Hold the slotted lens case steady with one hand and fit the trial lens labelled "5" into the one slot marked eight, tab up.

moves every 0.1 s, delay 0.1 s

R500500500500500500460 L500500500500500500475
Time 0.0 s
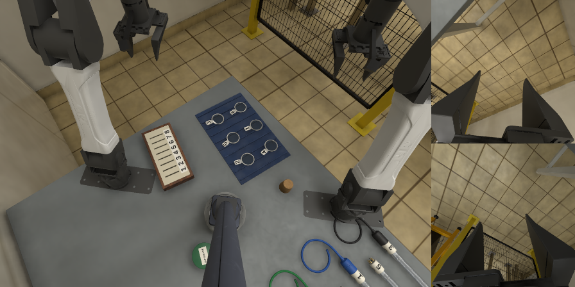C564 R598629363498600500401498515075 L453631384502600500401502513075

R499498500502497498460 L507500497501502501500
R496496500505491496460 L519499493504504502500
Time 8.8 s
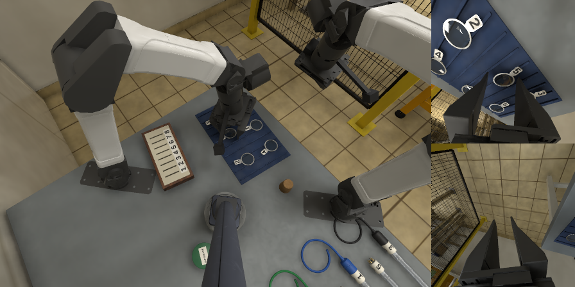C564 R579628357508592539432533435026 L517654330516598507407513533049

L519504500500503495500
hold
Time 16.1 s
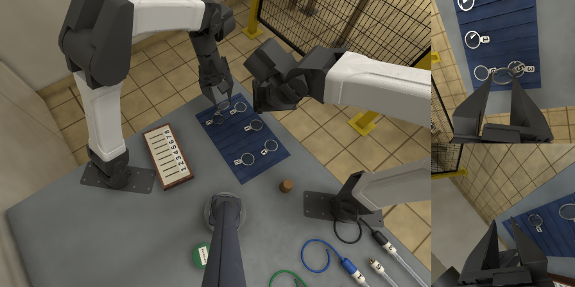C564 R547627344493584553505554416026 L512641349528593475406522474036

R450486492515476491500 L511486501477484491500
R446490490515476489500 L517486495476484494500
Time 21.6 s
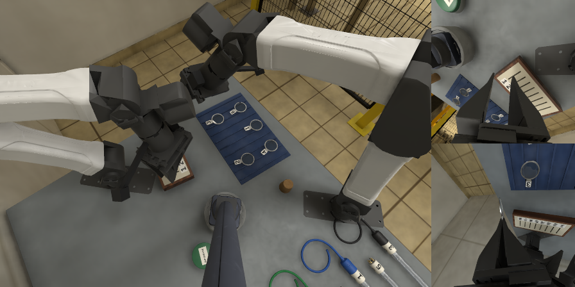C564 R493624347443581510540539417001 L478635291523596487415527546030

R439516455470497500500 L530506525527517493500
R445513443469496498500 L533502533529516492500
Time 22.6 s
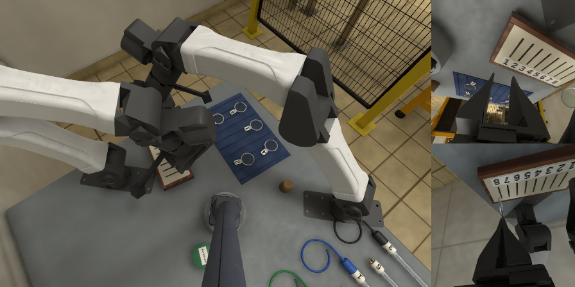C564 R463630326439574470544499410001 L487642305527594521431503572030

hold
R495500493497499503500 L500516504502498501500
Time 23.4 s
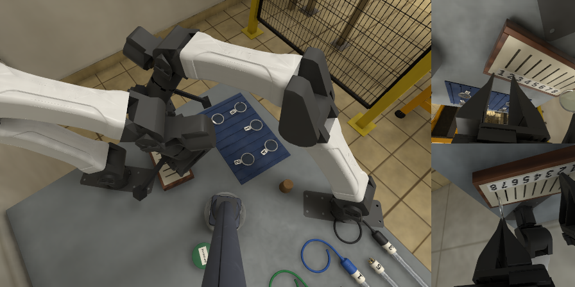C564 R462633325438572468544498410001 L486649304524595522431501572030

R489485490 L486512500501499506500
R491487491 L481514500501499508500
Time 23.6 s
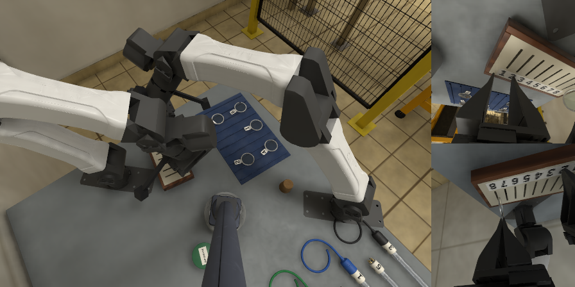C564 R461633325437571468544499410001 L486649304525594522431501572030

R491488492 L478516500501499510500
R492488492500499507500
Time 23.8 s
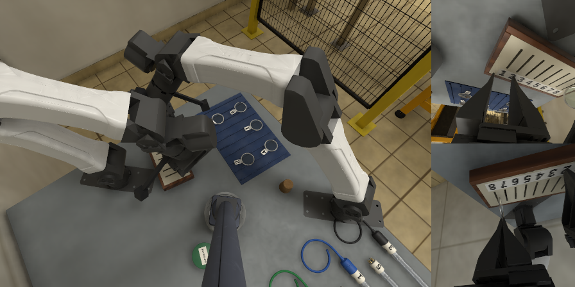C564 R461634324436570468544499410001 L486649304524594522431501572030

R494492492 L478516500
R495505493498499503500
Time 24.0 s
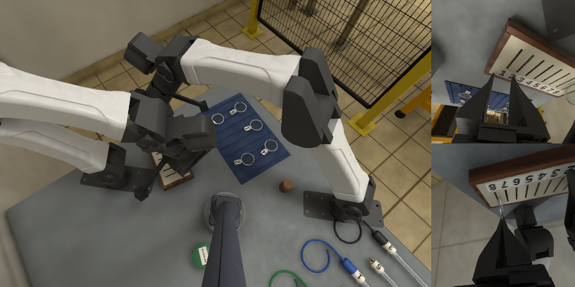C564 R460635324436569468544500410001 L486649304524594522431501572030

R497521493497499499500
R498526498499501496500
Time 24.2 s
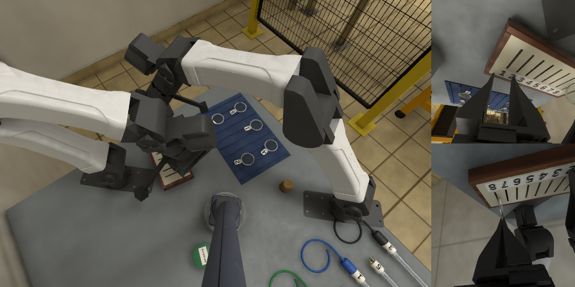C564 R460635324435569468545500410001 L486649304524594522431501572030

R499527504501502495500
R500527513504502496500
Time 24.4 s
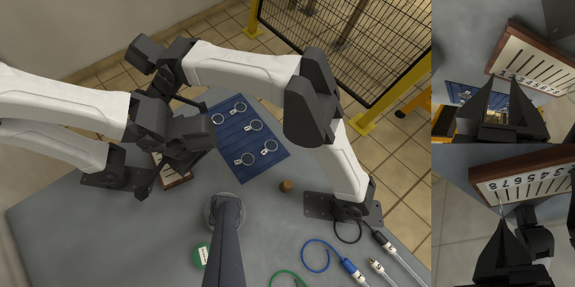C564 R460635324435569468544501410001 L486649304524594522431501572030

R501527519505502497500
R502524515502501496500
R503521507498499496500
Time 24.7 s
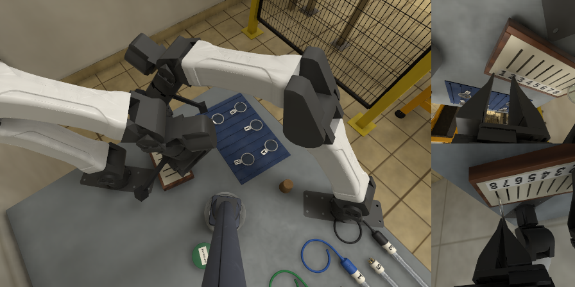C564 R460636325434569469544502410001 L486649304524594522430501572030

R504519504497498495500
hold
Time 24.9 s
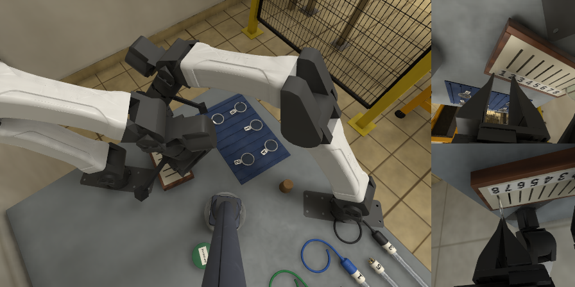C564 R460639326436570468544500410001 L486649304524594522430501572030

R501506501
hold
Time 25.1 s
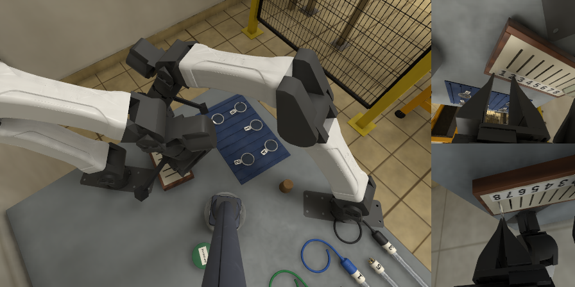C564 R461639326437570468545499411001 L486649304524594522430501572030

R500504500499499500500
R498500499502499502500
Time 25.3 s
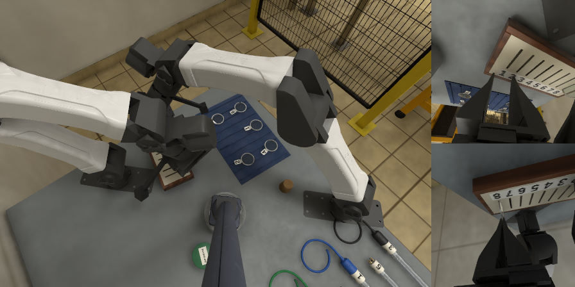C564 R461639326437570468545499411001 L486649304524594522430501572030

R496497498505499505500
R497513496504499502500
R501527496502499498500
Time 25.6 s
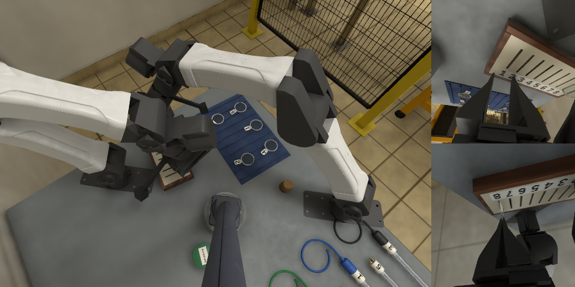C564 R460640325437570468545499411001 L486649304524594522430501572030

R501528497
R501528498
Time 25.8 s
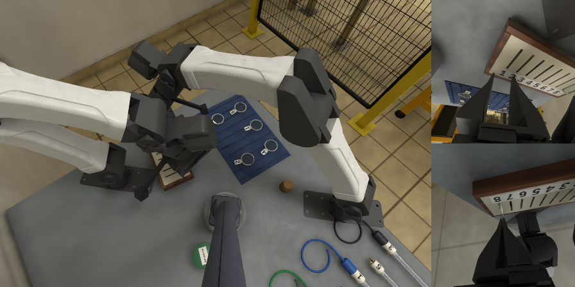C564 R460640325436570468545501411001 L486649304524594522430501572030

hold
hold
R502527498501500496519
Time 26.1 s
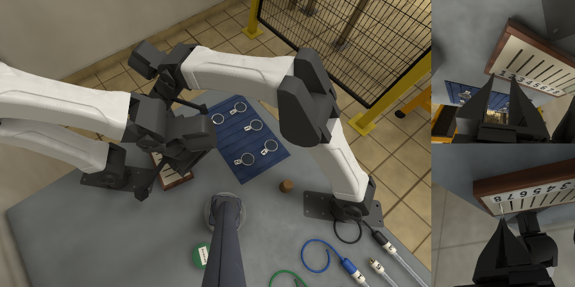C564 R460640325436570468545501411001 L486649304524594522430501572030

hold
hold
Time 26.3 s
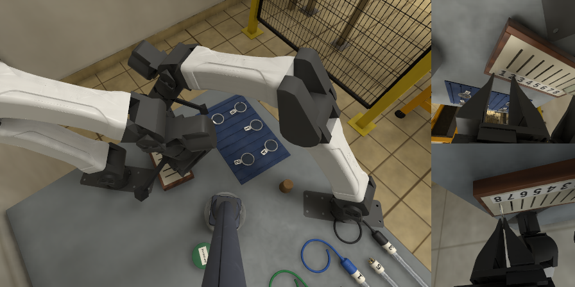C564 R460642325436570468545500411020 L486649304524594522430501572030

R500521498
R498502498502499499500
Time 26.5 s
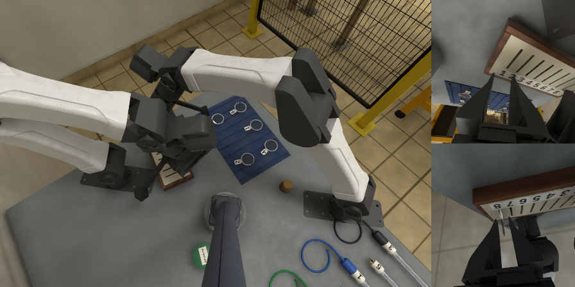C564 R461643325437571468545500411020 L486649304524594522430501572030

R497473498504499502500
R498464498 L484505499501499507500
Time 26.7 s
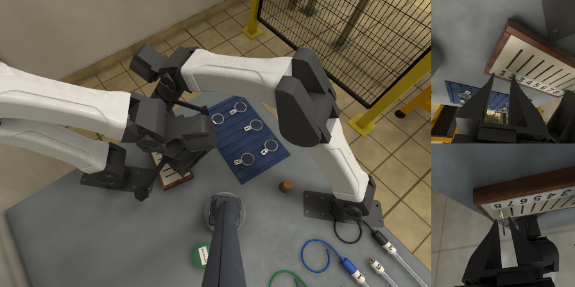C564 R461642325437571468545500411020 L486649304524594522430501572030

R498472498502498498500 L496486497500499501500
R499474503501499497500 L501468494501499498500
